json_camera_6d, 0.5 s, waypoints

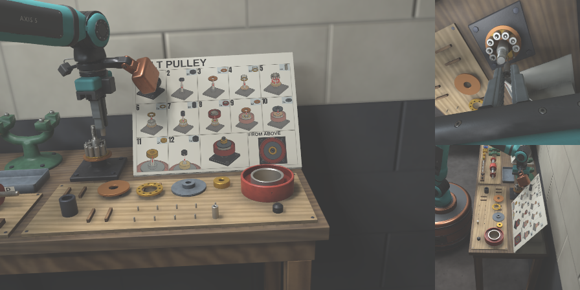R -290 -55 1000, 5 93 36, 15 -36 92, 12. Camera 418, -5 -93 -36
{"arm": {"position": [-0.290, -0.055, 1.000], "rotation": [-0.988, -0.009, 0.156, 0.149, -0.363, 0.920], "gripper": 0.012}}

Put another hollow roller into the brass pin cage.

{"arm": {"position": [-0.288, -0.024, 1.013], "rotation": [-0.988, -0.009, 0.156, 0.149, -0.363, 0.920], "gripper": 0.000}}
